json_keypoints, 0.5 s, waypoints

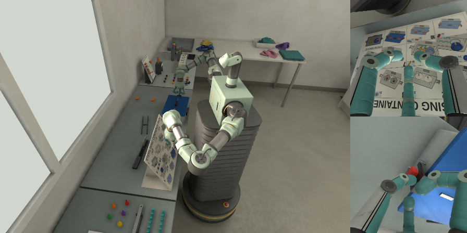R 249 -576 103, 1 2 -100, 31 95 2, 14, tips 0 7 142, 17 10 108, -16 10 108. L 398 186 237, -4 -14 -99, -4 99 -14, 24, tips 0 20 147, 18 -10 147, -18 -10 147. Base. Camera 495 1042 1143, -10 -77 -63, -99 11 2
{"right": {"points": [247.7, -578.1, 222.6, 244.1, -592.3, 102.3, 254.8, -560.0, 102.9], "thumb": [0.0, 6.9, 141.8], "index": [16.8, 9.7, 107.9], "middle": [-16.1, 9.6, 108.1]}, "left": {"points": [403.0, 202.3, 355.7, 397.3, 207.4, 233.9, 399.0, 163.7, 240.1], "thumb": [0.0, 19.5, 146.7], "index": [17.6, -10.2, 146.9], "middle": [-17.6, -10.4, 146.8]}, "base": [0.0, 0.0, 0.000]}

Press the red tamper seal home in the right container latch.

{"right": {"points": [250.5, -574.0, 249.7, 243.0, -596.4, 129.6, 258.0, -551.3, 129.7], "thumb": [0.0, -18.8, 153.8], "index": [17.0, 9.7, 107.8], "middle": [-16.2, 9.7, 108.0]}, "left": {"points": [403.5, 197.2, 356.7, 397.7, 202.7, 234.9, 399.4, 159.2, 240.8], "thumb": [0.0, 19.4, 146.7], "index": [17.2, -10.6, 146.8], "middle": [-17.8, -9.8, 146.7]}}
